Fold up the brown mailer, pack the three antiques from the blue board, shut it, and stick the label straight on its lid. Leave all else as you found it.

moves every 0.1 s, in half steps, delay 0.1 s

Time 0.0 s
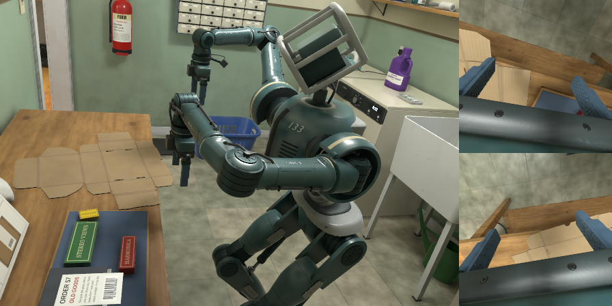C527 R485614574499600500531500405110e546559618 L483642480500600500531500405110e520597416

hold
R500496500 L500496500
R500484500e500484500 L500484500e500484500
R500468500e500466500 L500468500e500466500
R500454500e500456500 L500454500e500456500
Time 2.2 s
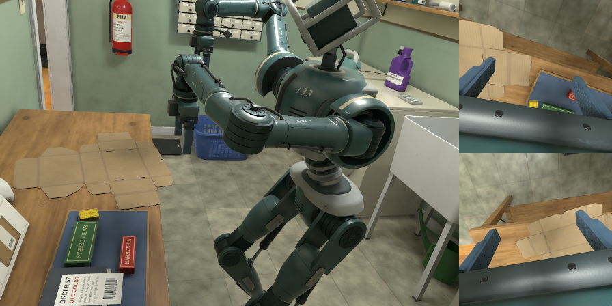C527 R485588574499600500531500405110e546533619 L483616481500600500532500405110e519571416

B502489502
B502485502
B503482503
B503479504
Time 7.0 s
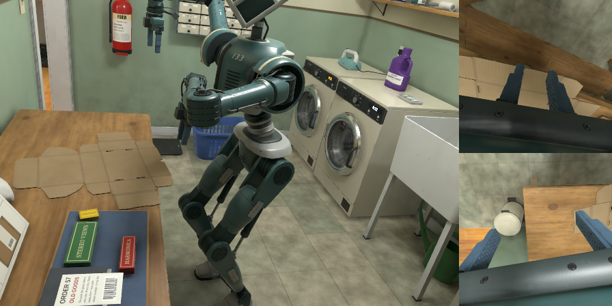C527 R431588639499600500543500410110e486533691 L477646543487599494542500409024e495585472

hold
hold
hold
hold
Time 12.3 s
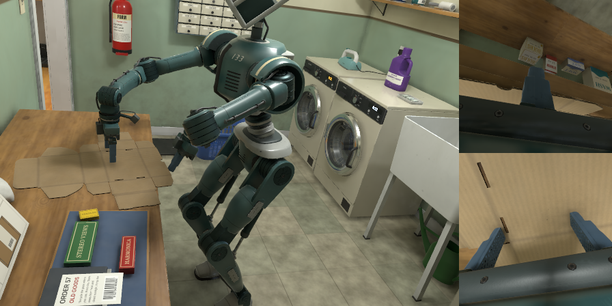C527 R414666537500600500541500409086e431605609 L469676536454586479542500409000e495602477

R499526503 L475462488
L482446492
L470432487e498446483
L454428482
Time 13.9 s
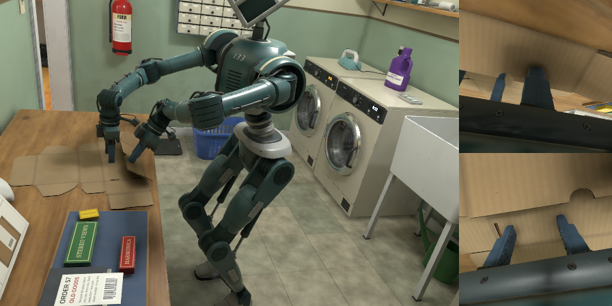C527 R414666536499600498541499409060e431606609 L437660522451584477541500409000e496587472

hold
hold
L490522494
L493524495
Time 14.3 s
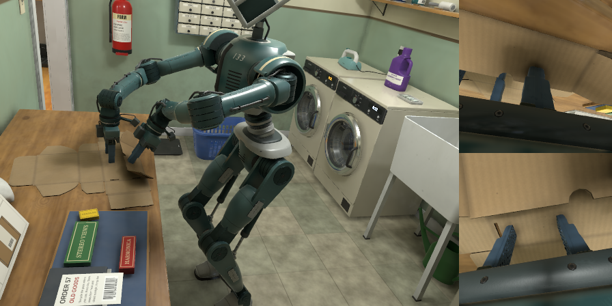C527 R414666536499600498541499409060e431606609 L437660522452585478541500409000e496587472

L493524495
L493526495
hold
L495526496
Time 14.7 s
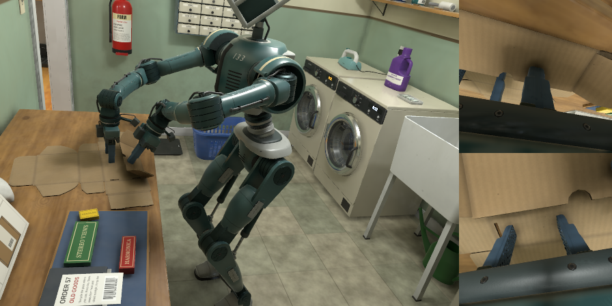C527 R414666536499600498541499409060e431606609 L437661522451584478541500409000e496587472

L495526496
hold
L496526497
L498526496
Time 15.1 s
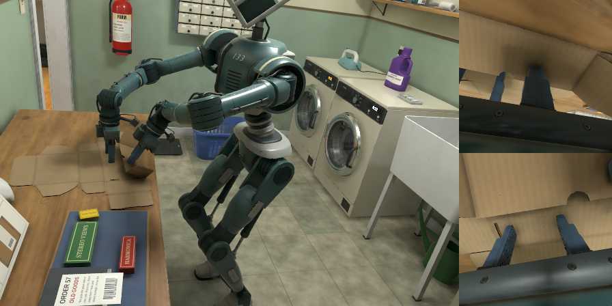C527 R414666536499600498541499409060e431606609 L437661521451584477541500409000e496588472

hold
L501524497
L501526497
L501526497
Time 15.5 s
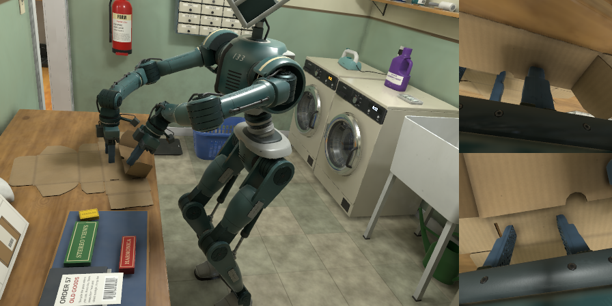C527 R414666536499600498541499409060e431606609 L436662521450584477541500409000e496588472

L502528499
hold
L502528499502500495500
hold
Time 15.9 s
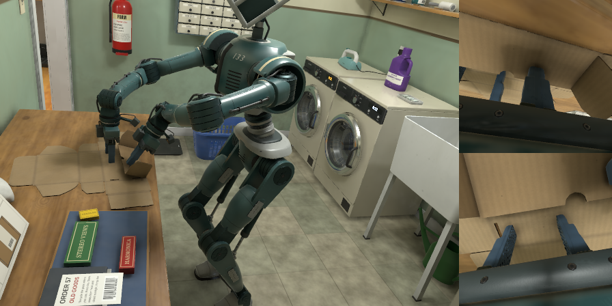C527 R414666536499600498541499409060e431606609 L436662521450584477542500409000e496589472

hold
hold
hold
hold
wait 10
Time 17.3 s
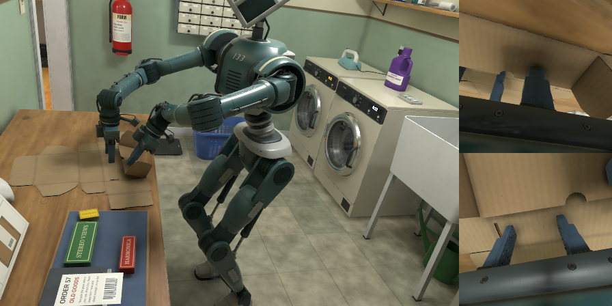C527 R414666536499600498541499409060e431606609 L436662521450584477542500409000e496589472

hold
L522510504503500494500
L546492509504502491500
L570480512
L582474513504500498500e521486480
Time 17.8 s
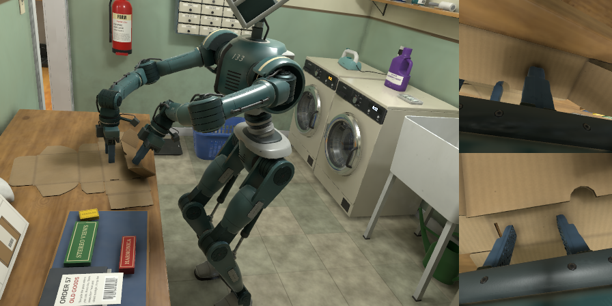C527 R414666536500600499541499409060e431606609 L445659523453586479541500409000e498587469

L585490511510502497500
L579508503522504495500
L569516493542510493500
L559512484559514491500
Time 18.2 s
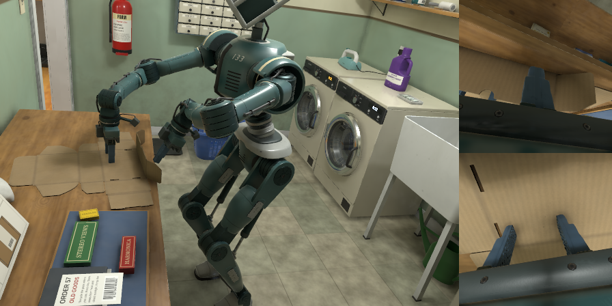C527 R414666536500600499541499409060e431606609 L464659524455589501536519409000e512588459

L551510477567516489500e658480435
L544508476567516489500
L528506476555512493500
L513504473543508495500
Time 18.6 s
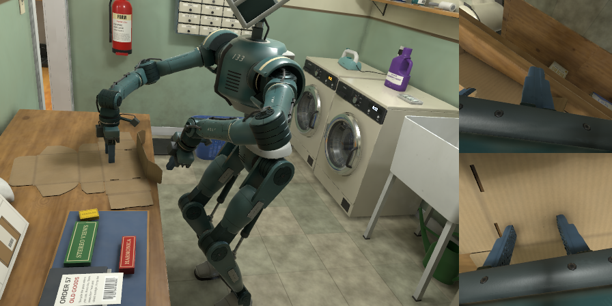C527 R414666536500600498541499409060e431606609 L472660520462583540531552420000e541584449

L505508472537508496500e546512498
L505508470536508494500e547532500
L508508473536508494500e538536502
L507506476534508495500e527534504
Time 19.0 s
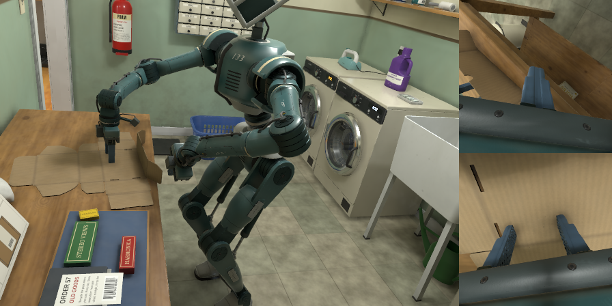C527 R414666536500600499541499409060e431606609 L473662513468571563529570435000e551588449

L503504485522506499500e511522503
Le505510502
hold
L498502501502500499500
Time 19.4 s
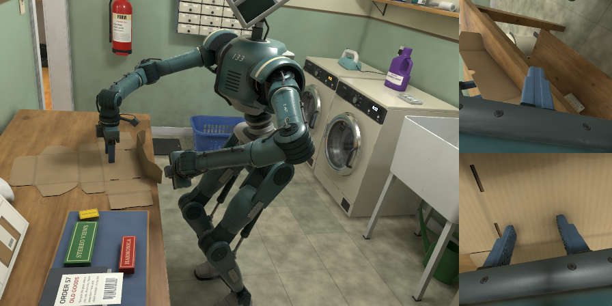C527 R414666536500600499541499409060e431606609 L474662511470565570528576442000e553591450

hold
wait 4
L497504499
hold
L496502497
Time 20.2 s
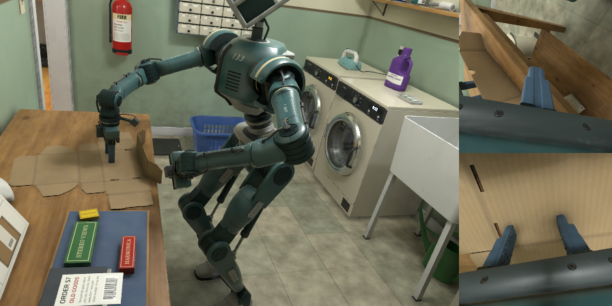C527 R414666536500600499541499409060e431606609 L474662512470564570528577442000e552591450

hold
hold
L478504485500502500500
L455508467498506501500
L441508457499508503500
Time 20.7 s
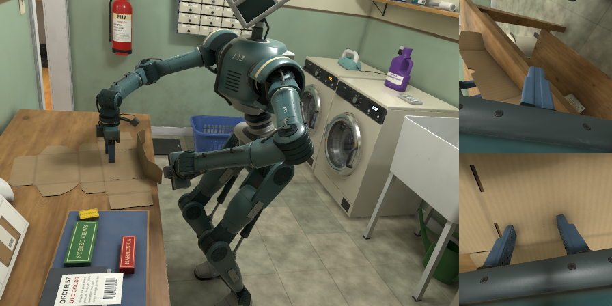C527 R414666536500600498541499409060e431606609 L471662509470564571527577442000e549593450

L435508455499506503500
L426506463e438510508
L423504471e433508511
L424502493e435510514
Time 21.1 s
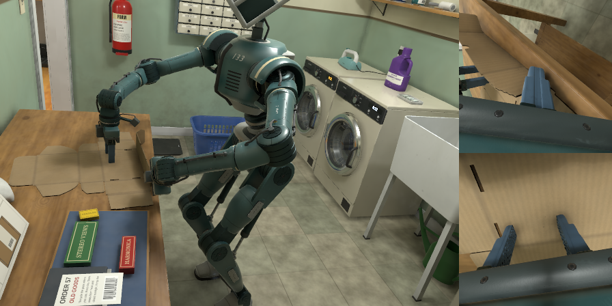C527 R414666536500600499541499409060e431606609 L457663500472564571524577440000e537595452

L426502519e435512519
L440500546e446508518
L461500562e460506515
L490502571e479500507
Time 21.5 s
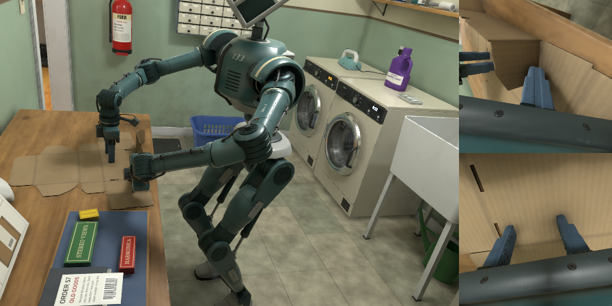C527 R414666536500600499541499409060e431606609 L444663506472564571524577440000e525597455

L511502567e494494501
L526504552e507494496
L526500531e511494494
L501486502e501492497
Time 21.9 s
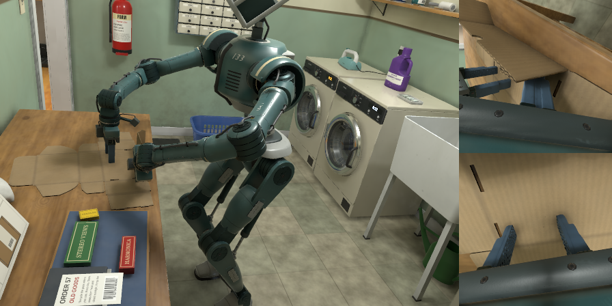C527 R414666536500600499541499409060e431606609 L446663519471564571524576440000e525596455

L479468482e491486500
L472442474499504503500e492474498
L482426480497510506500
L495442491488526516500
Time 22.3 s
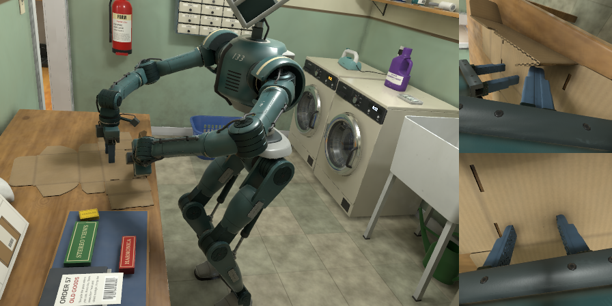C527 R414666536500600499542499409059e431606609 L443654516472564571521576439000e525591454

L504468498478542527500
L507484505472552536500
L508486507471556538538
L510490506471558538500e492486502
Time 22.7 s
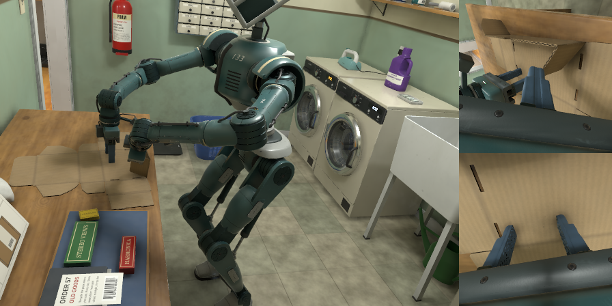C527 R414666536500600499542499409059e431606609 L444646516479571567484565426000e523588454

L513496502471558538500e496484500
L515502503471558538500e496486500
L517506502471556538500e504492498
L516506500471556538500e505490497
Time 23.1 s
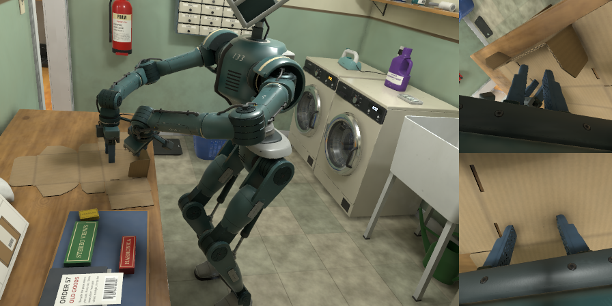C527 R414666536500600499542499409059e431605609 L448645517484580558437537432032e523585454

L515512503472554537500e504494498
L505536513478544530500e491508505
L493560522484530520500e478518510
Re502506499 L491570525489520513500
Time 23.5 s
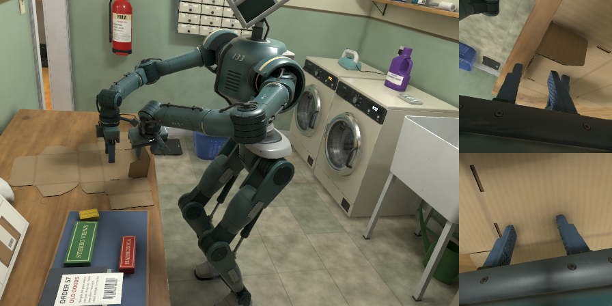C527 R414666536500600499542499409059e431605609 L450650519483585549411507456038e521586455

L491562521493512508462
L492534511498506505500
L496514505
L497502499500500500500
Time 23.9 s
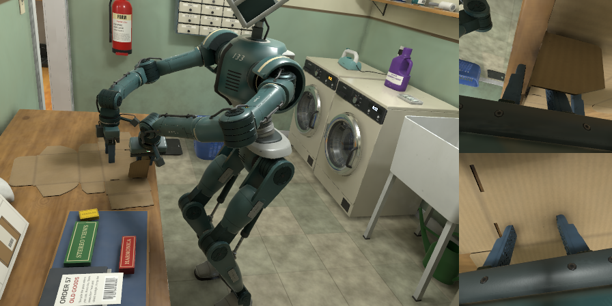C527 R414666536500600499542499409059e431605609 L449660523482586547407500464021e518589457

hold
hold
hold
hold
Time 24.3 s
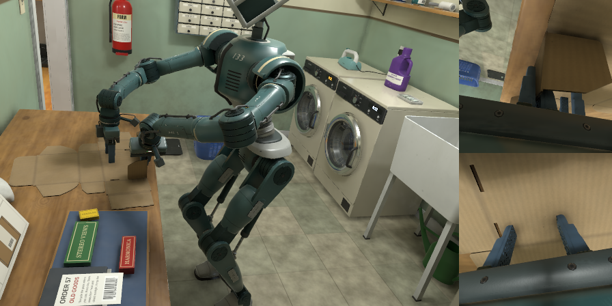C527 R414666536500600499542499409059e431605609 L449660523482586547407500463003e518589457

hold
R499500507494500494500
R498472510483500486500
R497428511470502478500 L503498496508506502500
R493394513461502473500 L509494495519512506500
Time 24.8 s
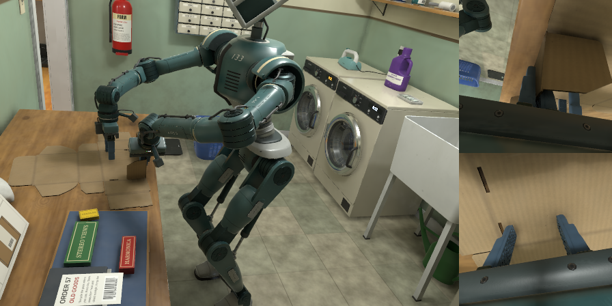C527 R414659538509599486540484410060e429605617 L449660522482585549406500465003e519590456

R479390525454500470500 L511492494525516505500
R461400537452500466500 L511492494526518506500
R442414552452500466500 L511492494526518506500
R429428563453500468500 L512492493528518505500
